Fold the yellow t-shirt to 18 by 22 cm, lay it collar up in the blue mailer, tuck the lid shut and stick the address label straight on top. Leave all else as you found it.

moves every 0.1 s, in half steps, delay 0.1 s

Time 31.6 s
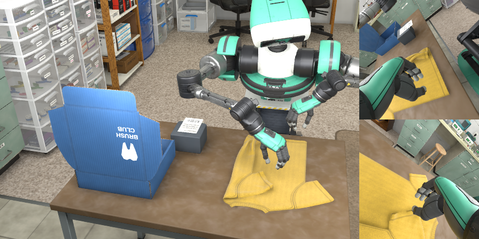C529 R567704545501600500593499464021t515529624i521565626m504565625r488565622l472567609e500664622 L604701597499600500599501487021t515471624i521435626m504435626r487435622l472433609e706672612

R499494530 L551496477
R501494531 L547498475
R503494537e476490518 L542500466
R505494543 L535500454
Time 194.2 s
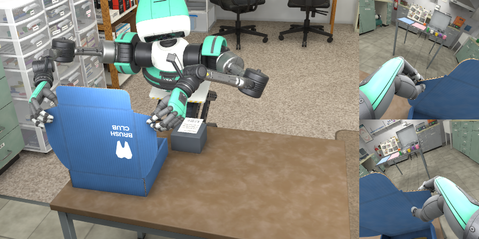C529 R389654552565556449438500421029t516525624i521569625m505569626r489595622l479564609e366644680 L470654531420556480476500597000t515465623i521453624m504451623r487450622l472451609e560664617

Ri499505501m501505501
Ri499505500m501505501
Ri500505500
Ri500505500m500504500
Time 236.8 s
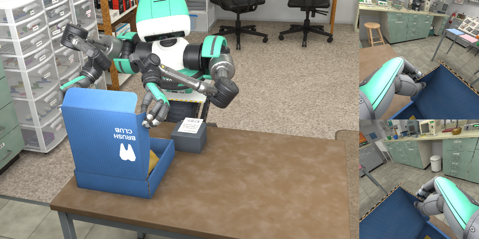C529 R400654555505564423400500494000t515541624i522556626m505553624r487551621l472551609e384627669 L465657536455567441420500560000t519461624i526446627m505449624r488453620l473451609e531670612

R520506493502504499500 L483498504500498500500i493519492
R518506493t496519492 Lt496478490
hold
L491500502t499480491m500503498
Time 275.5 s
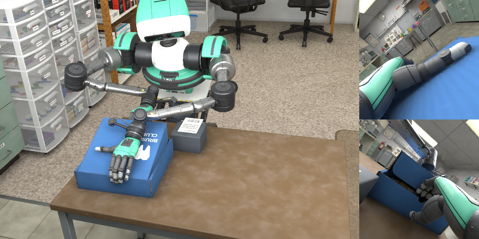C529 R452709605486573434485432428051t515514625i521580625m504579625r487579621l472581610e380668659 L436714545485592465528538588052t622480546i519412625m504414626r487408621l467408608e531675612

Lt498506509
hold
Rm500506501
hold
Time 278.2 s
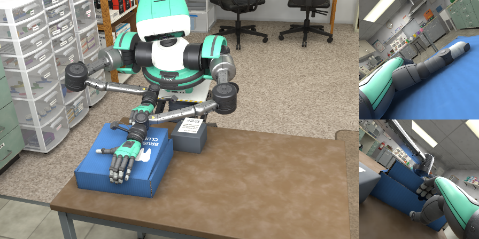C529 R453709608486573434485432428050t515514625i521580625m504579625r487579621l472581610e381668659 L436715544482587455527548583050t622478546i519411625m504415626r487408621l467408608e533677613

R504496507 L500520500486500496500
R504496507m499508500 L498518501486502496500
R505498509 L498518501487502498500l500501500
R509498511m500501500 L500518500489502496500
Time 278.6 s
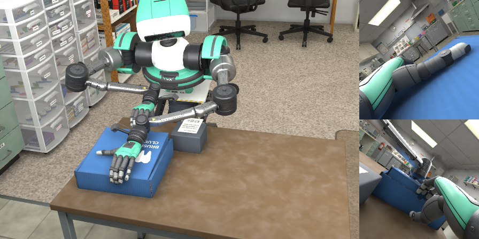C529 R453708610485573433484432429054t515514625i521580625m504587626r487579621l472581610e382668658 L436716544481585450526553580051t622479547i519410625m504416626r487408621l467408608e533679613

R513498512m500495500 L500516500490500498500t498505508i500506501l500502501
R513498512m501492500e515500487 L500516500490500498500l500503501
R515500511e515500487 L499516498490502498500t498504508e497504500
R513500509e515502490 L499516498490502498500t498504508i500507500
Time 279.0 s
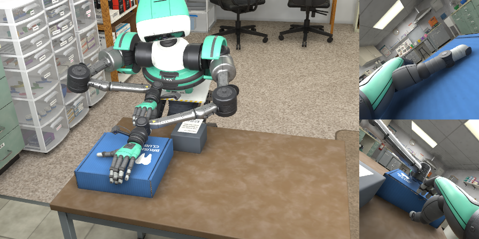C529 R456708613486573433485432429052t515514625i521580625m504582626r487579621l472581610e384669657 L436716543480582446525558578053t622481549i519409625m504417626r487408621l467409608e533681613

R512498508 L500516500492500497500
R510500505 L500516500495500497500l501502501
Li500505500l501503501
Lt497506509
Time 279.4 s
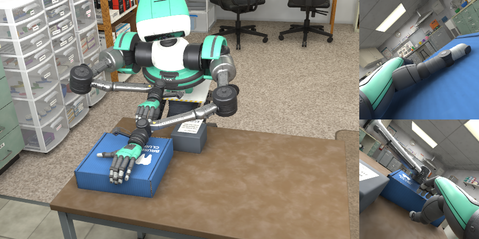C529 R459708614486573433485432429051t515514625i521580625m504580626r487579621l472581610e387669655 L436716543479580443525560576051t622480548i519411625m504417626r487408621l467409608e533681613

Lt497506510
hold
Ll501503501
hold
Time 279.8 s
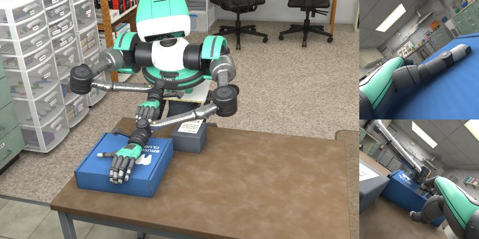C529 R458708614486573433485432428051t515514625i521580625m504580626r487579621l472581610e387669655 L436716543479580443525560576051t622481549i519412625m504417626r487408621l468410609e533681613

hold
L498488491505502493500
L496462483512504490500
L497438481513506491500l499498499
L501426489515512493500t499501502e508446493
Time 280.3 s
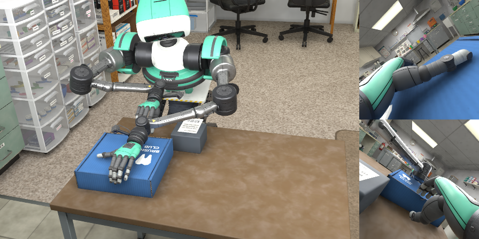C529 R458708614486573433485432428051t515514625i521580625m504580626r487579621l472581610e387670655 L436713541481583448528556578054t619485557i519415625m504417626r487408621l468412609e533678613

L501500502500500500500l499497499e500502500
Ll500501501e495526504
hold
Ll500499500
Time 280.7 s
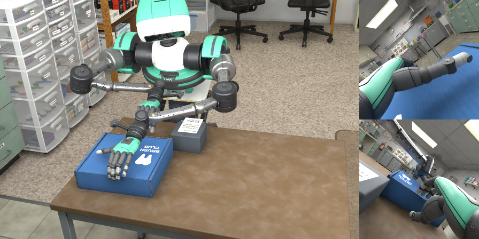C529 R458708614485573434485432428051t515514625i521580625m504580626r487579621l472581610e387670655 L435711541481585451530552580055t619486559i519416625m504417626r487408621l467409608e533676613

Ll500498499
hold
R500500500 L502484499502506499500
L505458496507512496500l500502501
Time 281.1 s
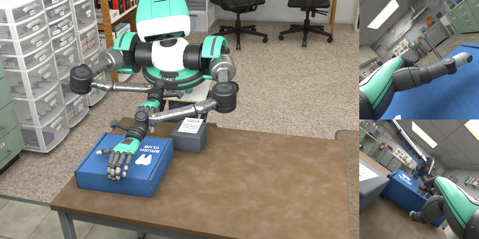C529 R458708614486573433485432429051t515514625i521580625m504580626r487579621l472581610e387669655 L435710541481585450530553579055t619486559i519416625m504417626r487408621l468409608e533676613

L509434492512518495500l500503501
L512428492513524494500l500501501e523448496
L513430491512528492500l500498499e523446499
L516436491510530494500e521454500
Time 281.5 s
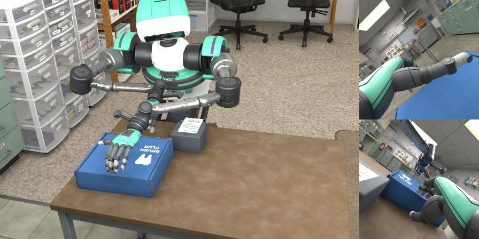C529 R458708614486573433485432428051t515514625i521580625m504580626r487579621l472581610e387669655 L437699540478588459541547578055t619486559i519416625m504417626r487408621l468411609e536668612

L519440491510530494500
L522444492510532494500
L522446492509534495500
L522452494508534493500
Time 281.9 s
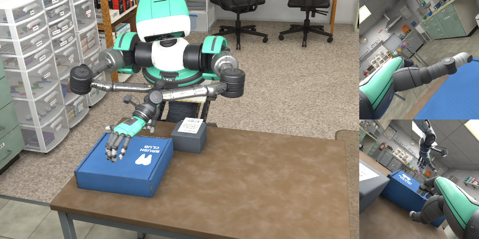C529 R458708614486573433485432428051t515514625i521580625m504580626r487579621l472581610e387669655 L440686538475592471560538570055t619486559i519416625m504417626r487408621l468412609e540660612

L523460496505532493500
L521468497503532495500
L521478497503528497500
L518486500503526497500
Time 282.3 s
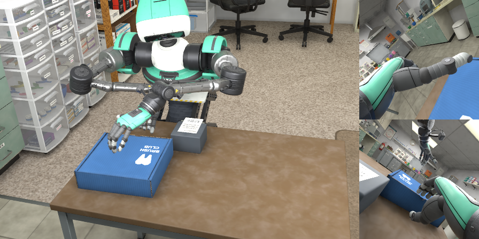C529 R458708614486573433485432428051t515514625i521580625m504580626r487579621l472581610e387669655 L445678537473594480576533555055t619486559i519416625m504417626r487408621l468412609e539658612

L514492501502518499500
hold
hold
hold
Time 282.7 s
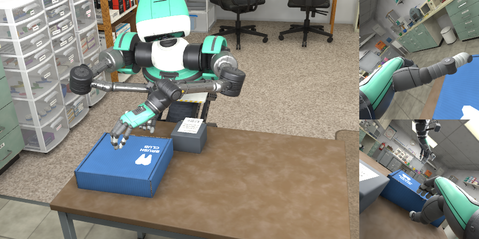C529 R458708614486573433485432428051t515514625i521580625m504580626r487579621l472581610e387669655 L448676537472595485583532545055t619486559i519416625m504417626r487408621l468412609e538659612

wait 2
B494500500
B480500500
B464500500
B453500500
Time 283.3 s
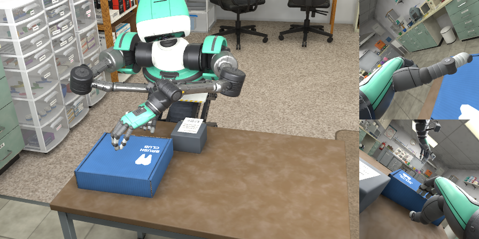C529 R459709616486574434484432428051t515514625i521580625m504580626r487579621l472581610e388669658 L448677539472595486583531546055t619486559i519416625m504417626r487408621l468412609e539659615

B448500500
B451500500
B461500500
B476500500
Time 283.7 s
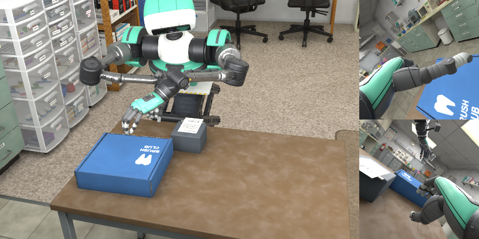C529 R465707637486573433485432429051t515514625i521580625m504580626r487579621l472581610e394669678 L455675561472595485583532546055t619486559i519416625m504417626r487408621l468412609e545659635

hold
hold
hold
hold
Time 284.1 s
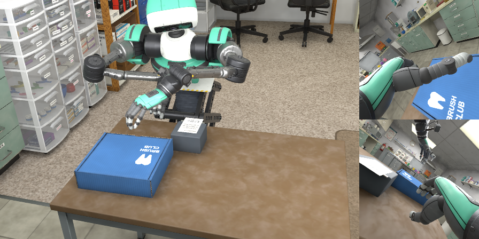C529 R467708642486573433485432428051t515514625i521580625m504580626r487579621l472581610e395669683 L456676566472595485583532546055t619486559i519416625m504417626r487408621l468411609e547659641

hold
hold
hold
hold
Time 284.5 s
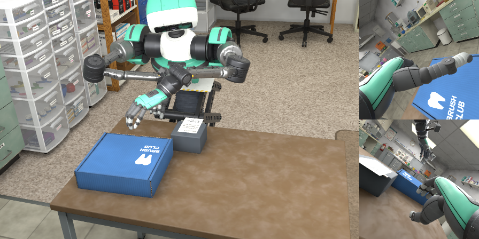C529 R467708643486573433485432429051t515514625i521580625m504580626r487579621l472581610e395669683 L456675566472595485583532546055t619486559i519416625m504417626r487408621l468411609e547659641

hold
hold
Ri500501500
Rt500495501i500507501m500503500r500496499
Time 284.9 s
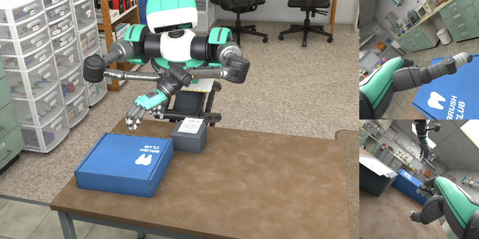C529 R467708642486573433485432428051t515514625i521580625m504580626r487579621l472581610e395669683 L456676566472595485583532546055t619486559i519416625m504417626r487408621l468411609e547659641

Rt500486501i501516501m500511501r501479490l502486498
Rt500478499i502519500m501520500r502465471l505467486
Rt500480497i502516498m502522499r502467456l506460465
Ri502511498r502483458l504474455
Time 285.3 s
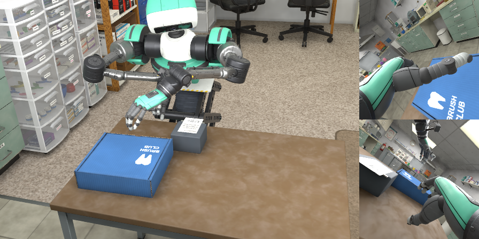C529 R467708642486573433485432428085t515497625i523598626m505595627r488550601l476556602e395669683 L456676566472595485583532546055t619486559i519416625m504417626r487408621l468411609e547659641

Rr501495478l501491466
Rt500497500l500499487
Rm500501500r500500496l501500495
R505498503497498500500t500511502i500492501m500495500r500501496 Lt487511524i502505501m500505500r501505500l505503500
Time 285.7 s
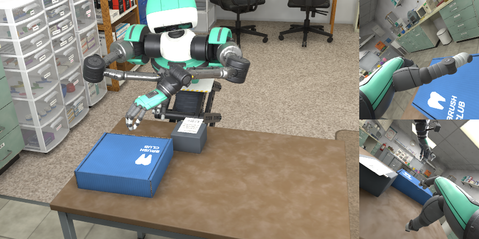C529 R467708642486573433485432428096t515488623i524606624m506606625r490539570l478538562e395669683 L456676566472595485583532546055t619486559i519416625m504417626r487408621l468411609e547659641

R521496509490494498500t500518502i500487501m500489500 Lt462519547m500506499r501511500l505509500
R535494512483490496500i500486501m500488500 Lt431517557i502505500m500506499r500513500l503510500
R546494513479488494500t500511500i500488500m500488500 Lt410503542i501505500m500505500r500512500
R553494510476488494500t500510500i500488500m500488500 Li500505500m500503500r500505500l500500499
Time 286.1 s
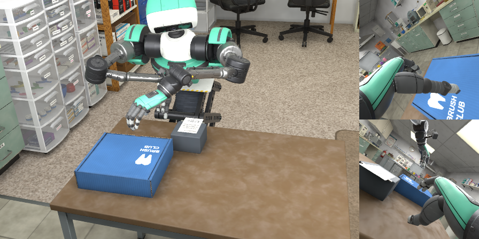C529 R472707644491568427487426434074t515504625i524592626m506595625r490540567l479539560e398670682 L456676566472595485583532546069t568506613i521421625m504423625r488420621l472421610e547659641

R559498504474486494500t500513500i500489500m500488500e544526481 Lt464493505r500503500l501502500
R563500496474484494500t500511500i500488500m500488500e536544490 Lt490491500
R563502488474484494500t500503500i500495500m500489500e530554498 Lt497491500
R562504480472484492500t500502500i500495500m500495500e528558502 Lt499490500r500501500
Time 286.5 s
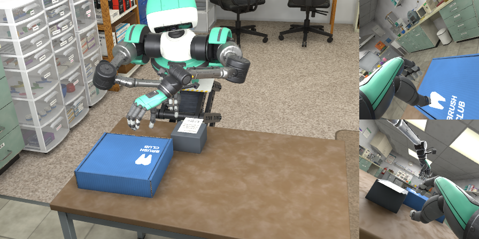C529 R485706644502553415490416447046t515517625i524577626m506580625r490540566l479539560e407676678 L456676566472595485583532546056t516496625i521426626m504425625r487424621l472423609e547659641

R563504478474484494500t500499500i500498500m501500500e526558506 Lt500490500
R561506476475486495500t500508498i499494499m500498499r500500498l500501499e526558509 Lt500489499
R556506476478488496500t500502500i500499500m500498500r500500499l500501500e526550509 Lt500499500i500502500m500501500
R544506481483490496500t500506499i500497499m500496499r500500499e522538507 Lt500493499i500505499m500503500
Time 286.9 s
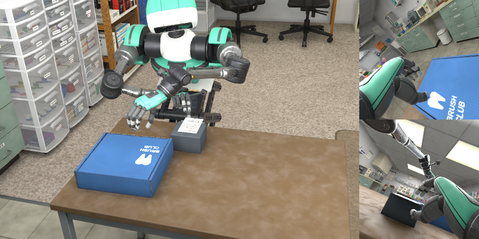C529 R499706639513536408491408462038t515521624i523572625m506576625r490540566l479539559e413688679 L456676566472595485583532546043t515484625i521426626m504425625r488425621l473423609e547659641

R522504489492494497500t500498500i500502500m500500501r500500501l500500501 Lt500497500i500500499m499500500
Rt500498500 Li500498500m500499500
hold
hold
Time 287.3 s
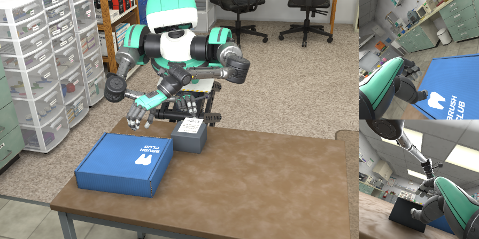C529 R503707637517531406490406467039t515520624i523573625m506575626r490540566l479539560e416693680 L456676566472595485583532546040t515481624i521426625m504426625r488425621l473423609e547659640

R500500494500504503500t500504500i500496500m500495499e503508503
R501500489500506503500t500505500m500494499e505516506
R501500486501510502500e508520509
R498502483503512503500t500504500i500496500m500496500e509520508
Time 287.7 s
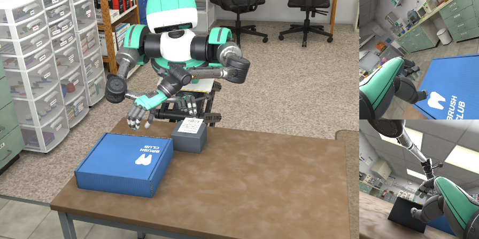C529 R503707635514531406490406467032t515523624i523570625m506570625r490540566l479539560e417695680 L456676566472595485583532546040t515481624i521426625m504426625r488425621l473423609e547659640

R500500482501512504500t500504499i500498500m500498500r500500499l500500499e511520506
R500502482501510504500t500501500i500499500r500500499l500499500e511520506
R500500484501510504500t500503500i500499500m500499500e511518506
R500500487501508504500t501510498i500495499m500495499r500500498l501500498e509516508
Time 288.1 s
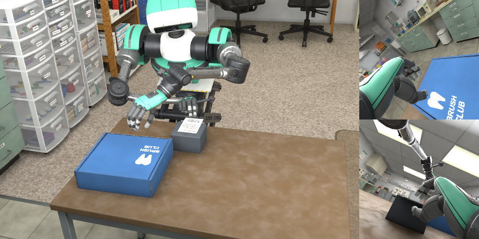C529 R503707631505533406490406467026t515527624i523568625m506568625r490540566l478539560e419699682 L456676566472595485583532546040t515481624i521426625m504426625r488425621l473423609e547659641

R499500493501506502500t500501500i500499500m500499500r500500501l501500500
R500500497500502500500t500497501m500501501r500500501
Rl500500501
hold
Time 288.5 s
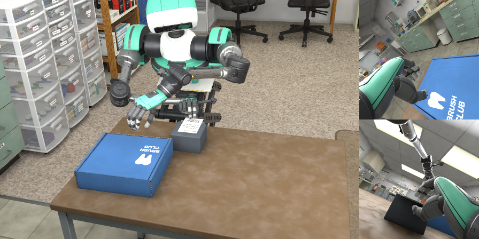C529 R503707630501533406490406467023t515528624i523566625m506566625r490540566l479539559e420701683 L456676566472595485583532546040t515481624i521426625m504426625r488425621l473423609e547659641

hold
hold
R501498502
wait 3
Rt500507500i500496501m500494500
hold
Ri500495500m500494500
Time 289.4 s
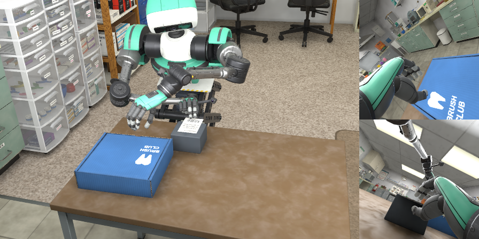C529 R503707630501533406490406467020t515530625i523565626m506564626r490540566l479539560e420701683 L456676566472595485583532546040t515481624i521426625m504426625r488425621l473423609e547659641

Rt500505500i500493500m500494500
Rt500505500i500493500m500494500
Rt500505500i500494500m500494500
Rt500505499i500493499m500494499
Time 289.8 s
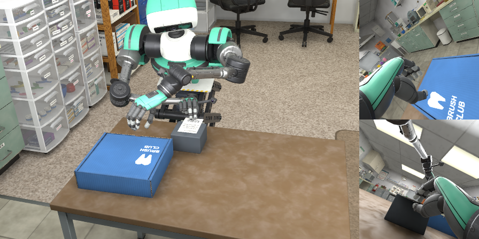C529 R503707630501533406490406467006t515536625i524557626m506557626r490540566l479539560e420701683 L456676566472595485583532546040t515481624i521426625m504426625r488425621l473423609e547659641

Rt500505499i500494499m500499499
Rt500504500i500496500m500497499
Rt500505499i499498499m499495498
Rt501510496i498495497m499492496r500500497l500500498
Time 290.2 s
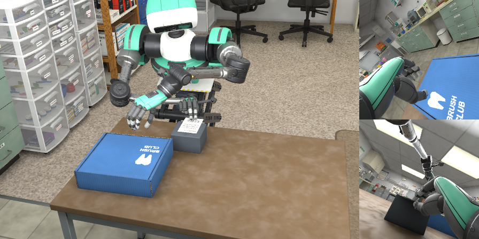C529 R503707630501533406490406467000t515540625i524553626m507556626r490540566l479539560e420701683 L456676566472595485583532546040t515481624i521426625m504426625r488425621l473423609e547659641

Rt502516493i498492496m499490495l501500497
Rr500500497
Rt502514494r500500497l501501497
Rr500500497
